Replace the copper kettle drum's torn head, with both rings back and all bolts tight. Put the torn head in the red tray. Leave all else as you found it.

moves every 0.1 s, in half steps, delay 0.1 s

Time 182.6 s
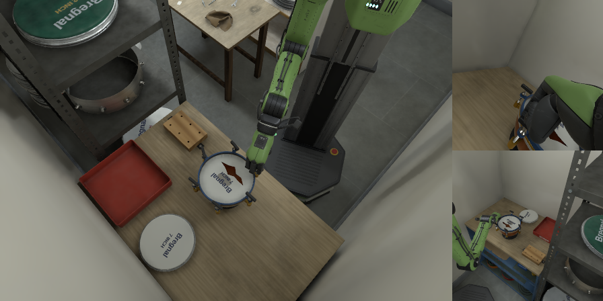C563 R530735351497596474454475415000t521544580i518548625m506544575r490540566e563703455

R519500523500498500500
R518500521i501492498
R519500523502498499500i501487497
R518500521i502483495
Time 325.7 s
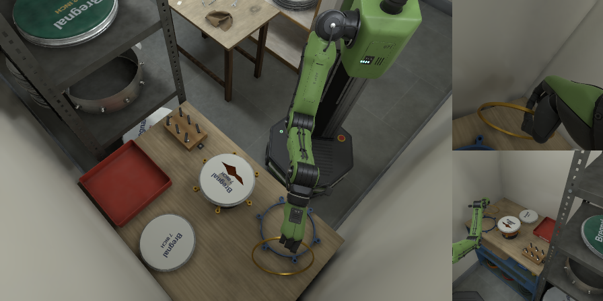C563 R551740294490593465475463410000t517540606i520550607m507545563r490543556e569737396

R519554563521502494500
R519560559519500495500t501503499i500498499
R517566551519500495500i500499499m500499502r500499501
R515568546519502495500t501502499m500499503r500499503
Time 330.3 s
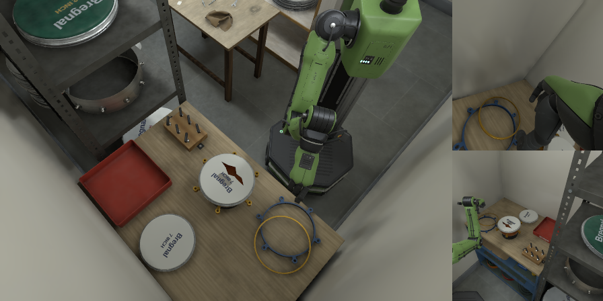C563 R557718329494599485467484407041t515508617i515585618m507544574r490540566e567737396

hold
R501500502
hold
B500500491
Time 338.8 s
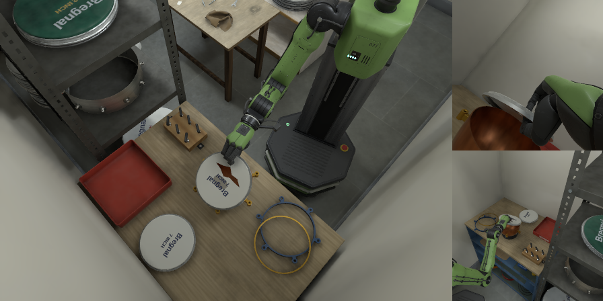C563 R506730354461571441461429441000t518535606i519551607m507544571r490540563e553757453

R486458480500502500500i500496498m500500497r500500497
R485462478500502500500m500500497r500501497
R485464476500502500500t500504499m500500497
R481466473507504495500t500505498m500500497r500501498
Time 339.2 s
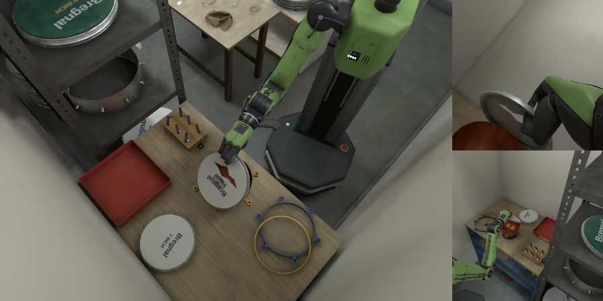C563 R503721350460571442460429442000t518536606i519550607m507545567r490541559e550753444

R476466468519506487500m500500497r500501498
R474468465525506482500t500506498
R474470463527506480500i501497498r500501499
R472474463528506479500i501496498r500501499
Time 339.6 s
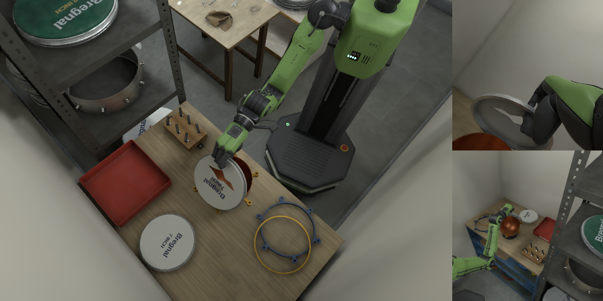C563 R498714344464580452452440436000t518537606i519550607m507545563r490542557e546743431

R467474461528504479500
R467466463527502481500
R474452469520502484500
R476454487511504490500
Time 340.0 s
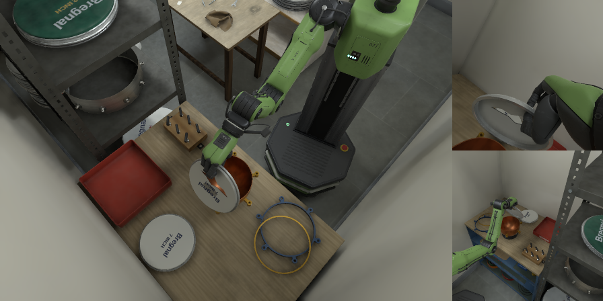C563 R492709336477593471443462427000t518537606i520550607m507545563r490543556e541724416

R474476516505508496500
R470494534502510499500
R470500541500512500500
R467498550498514501500
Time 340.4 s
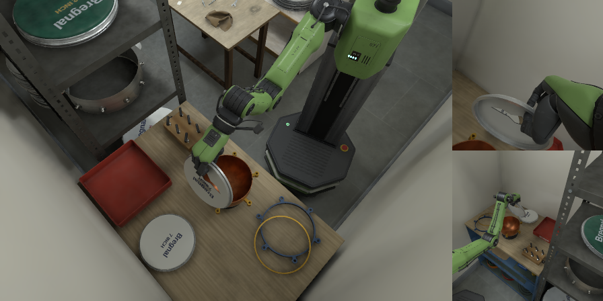C563 R487703338480595477437470428000t518537606i520550607m507545563r490543556e537715413

R458498566500520500500
R457498569500520500500
R466498557500516500500
R476498545501512502500
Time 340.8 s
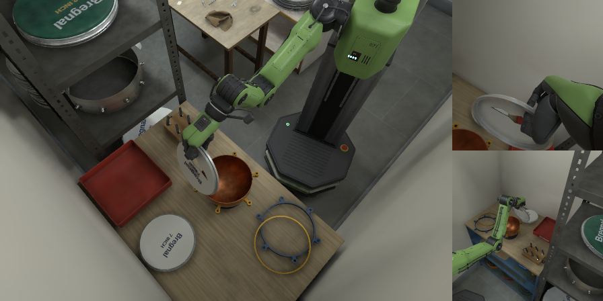C563 R479703351477595479429469437000t518537606i520550607m507545563r490543556e531718420

R481496541501512502500
R485496533500510500500
R492498518
hold
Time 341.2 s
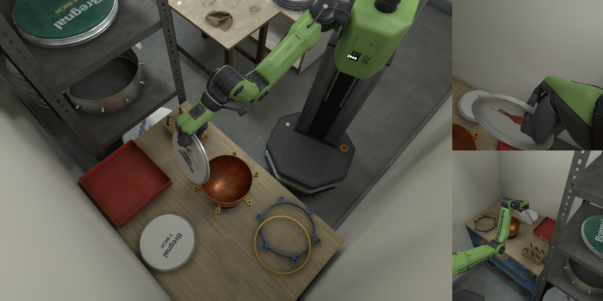C563 R475702359475595481424468443000t518537606i520550607m507545563r490543556e527719425

hold
B501500500
B507500500
B520500500
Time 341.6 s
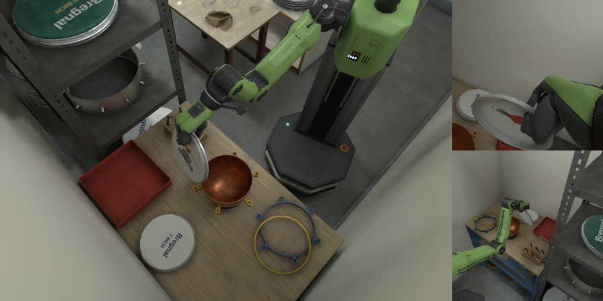C563 R474703360475595481423469444000t518537606i520550607m507545563r490543556e527719425

B534500500
B546500500
R497506492502500499500 B555500500
B561500501
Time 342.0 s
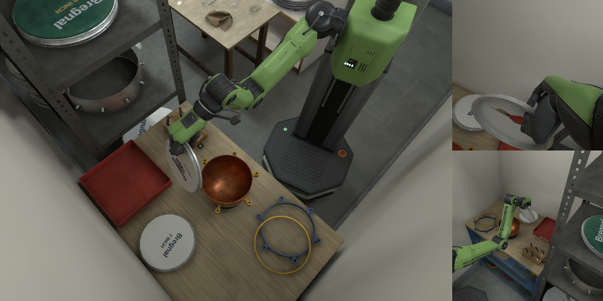C563 R468702349475595481423469444000t518537606i520550607m507545563r490543556e521719414

R500498500 B562500501
B559500501
B553500500
B543500500
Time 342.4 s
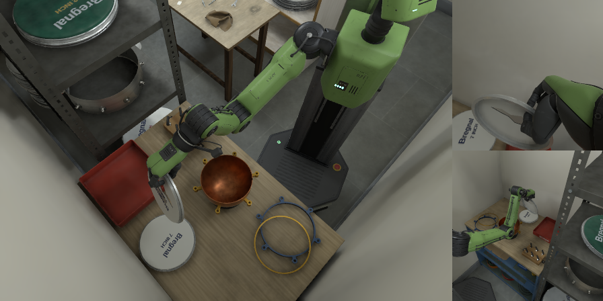C563 R458703328475595482423469443000t518537606i520550607m507545563r490543556e509719391

B531500500
B517500500
hold
hold
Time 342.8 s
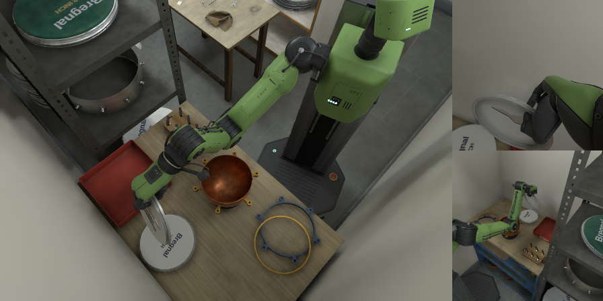C563 R450703312476595482423470443000t518537606i520550607m507545563r490543556e503719378

hold
hold
hold
hold
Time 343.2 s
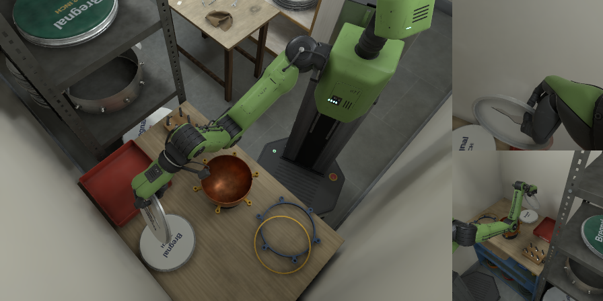C563 R450702313475595482423469444000t518537606i520550607m507545563r490543556e503719378

hold
R479498508500504500500
R457498511501508502500t501505498
R448498515501508502500
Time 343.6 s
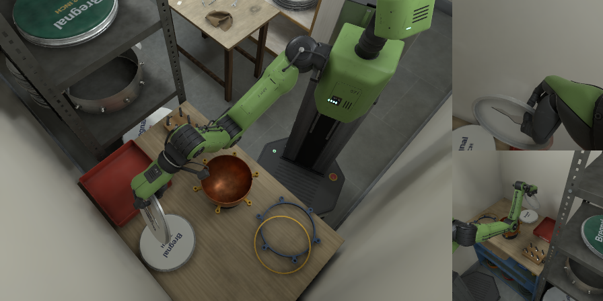C563 R449702313475595482423469444000t518537606i520550607m507545563r490543556e502719379

R445496518501510502500
R429496528501512502500
R413496541501516502500
R403496550501518502500
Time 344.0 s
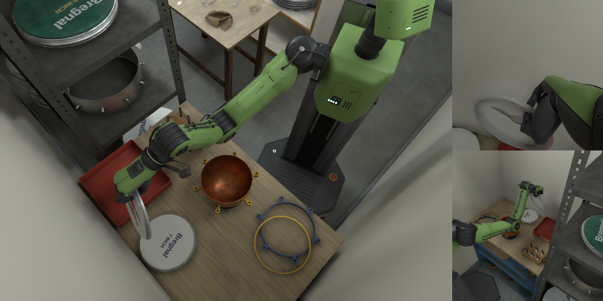C563 R436702317473595485419469450000t518537607i520550607m507545563r490543556e498714381

R405498554500518500500
R411498558500518500500
R413498564498518501500
R415500571498518501500
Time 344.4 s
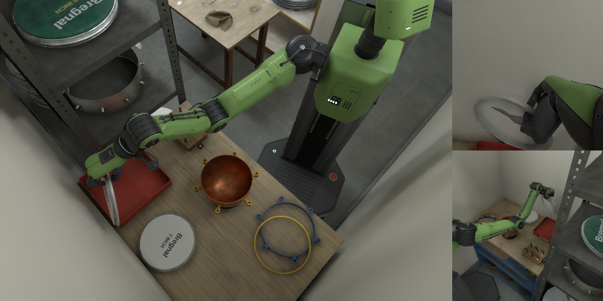C563 R415702329472595489413470461000t518537607i520550607m507545563r490543556e491707387

R422502571498518501500
R437502561498514501500
R456502548498510501500
R466502542500508500500
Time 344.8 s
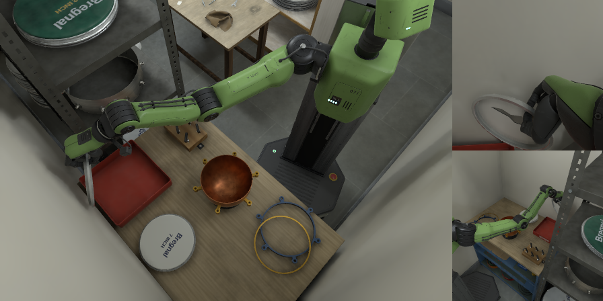C563 R399702343471595491409469472000t518537607i520550607m507545563r490543556e486700393

R470502541500508500500
R480502527
hold
hold
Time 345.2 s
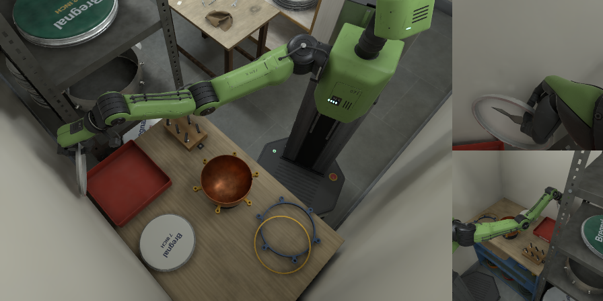C563 R392703351471595493407470477000t518537607i520550607m507545563r490543556e484697396

R504498499
R503504501500502500500
R503538503500506500500
R505572507500508500500
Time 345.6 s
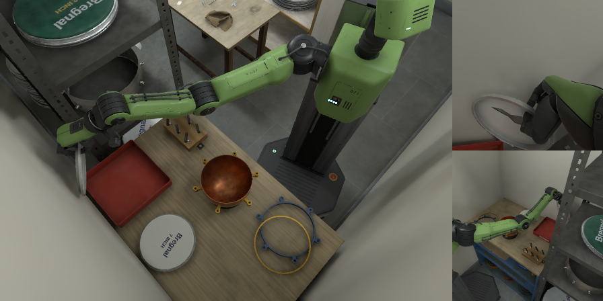C563 R393703351470595493407469478000t518537607i520550607m507545563r490543556e484698397

R505588509501508502500
R505586509500508500500
R507576506
R505566502500502500500
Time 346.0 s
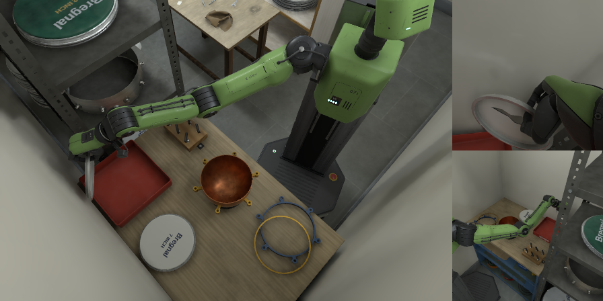C563 R393718352469595495407469482000t518537607i520550607m507545563r490543556e486709401

R504562501
R503558501
R504546501499500503500t502505497
R509532501498498505500
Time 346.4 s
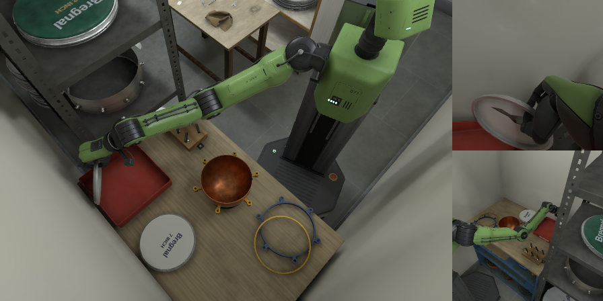C563 R394733353470595495406469484000t518537607i520550607m507545563r490543556e488716404

R522520503498496511500
R538514505495492517500
R548518508497494514500
R548522510
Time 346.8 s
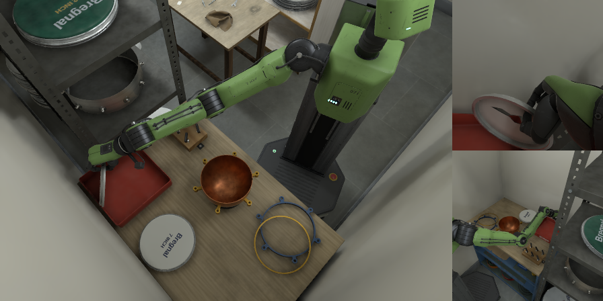C563 R399739354462592492410461482000t519537606i520550607m507545563r490543556e490724412

R543526508
R536528506501500497500
R532534505501498497500
R527536505500496500500
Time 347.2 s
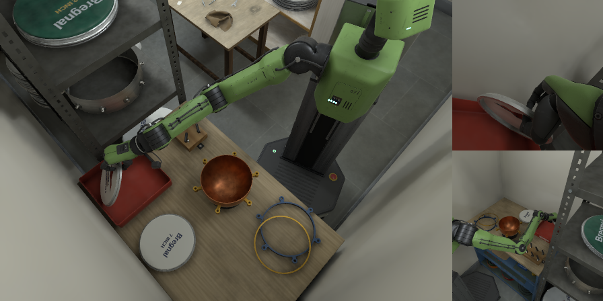C563 R408743356460591491411459481000t519536607i520550607m507545563r490543556e493731422

R521538505499492503500
R517536506498488507500
R511530507497484510500
R503524508496482512500
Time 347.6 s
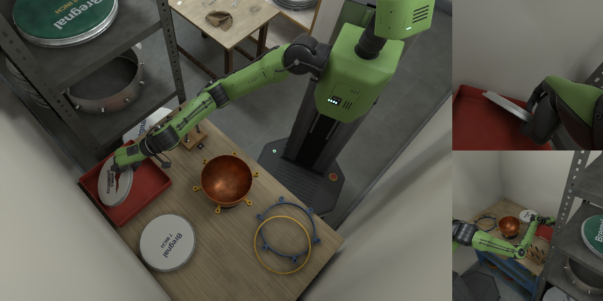C563 R413751357458590488413456477000t519535608i520550607m507545563r490543556e495734429

R505522507496482512500
R508520505497482510500
R507514502498488505500
R504508499t500508496i500496499
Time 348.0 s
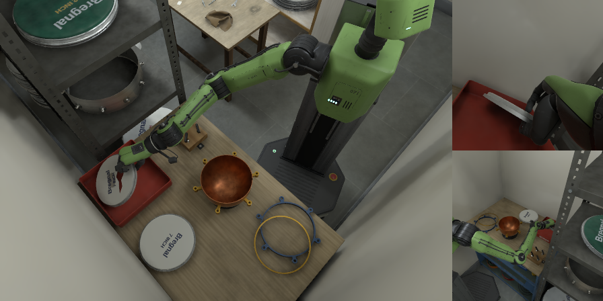C563 R413754359452585480421448467000t519534608i520551607m507545563r490543556e496734439

hold
hold
R506514498501500497500t500506497i501497499
R508522497t500502499i500499500
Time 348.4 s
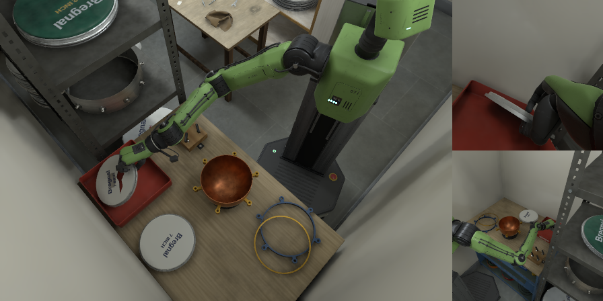C563 R413755359451585479423447466000t519534608i519551607m507545563r490543556e496733441

R508526497502500495500t500499500i500501500
R506526498502502495500t500498500i499502501
R503526497502502495500t500497499i500503500
R503526497502502495500t500497499i499503500
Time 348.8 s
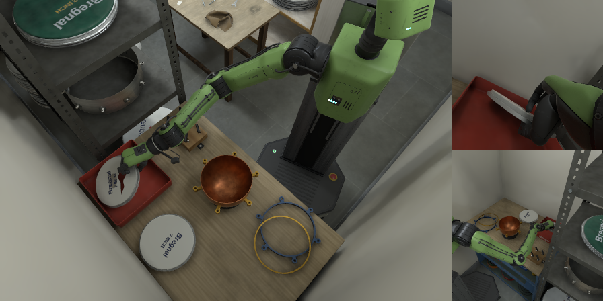C563 R414758359453586479422449465001t519532608i519553607m507545563r490543556e497735440

R503524497t498490498i498515500m500499505r500498504
R501522497503500497500t497482500i497526500m500498507r500499505
R501520496502502495500t496481504i497523501m500499507r500499505
R500518494t495483504i499511502m499500506r500499506
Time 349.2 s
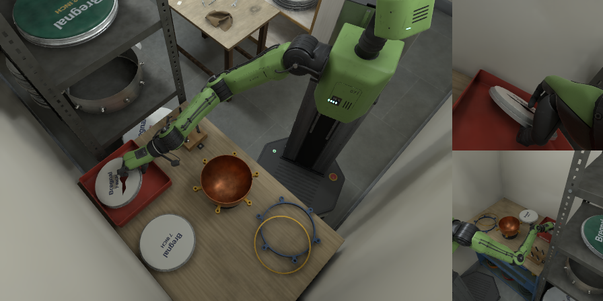C563 R415764359456588481420452465021t517520607i517569607m507543568r490541559e499737438

R497516497501502497500i499502502r500499505
R497516497501502497500t499499502i500499501
R497518497501502496500t502505501m500500501r500500502
R498518494501502496500t502506501
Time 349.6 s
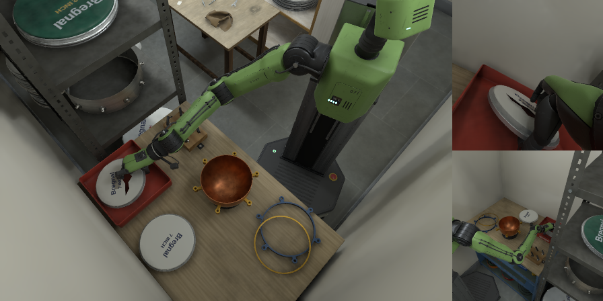C563 R414768358458589483418455466042t513504612i516580609m506543573r490540565e499738435

R497520497503502497500t501504500
R497520499503500497500t500503500
R500514500
R500506500
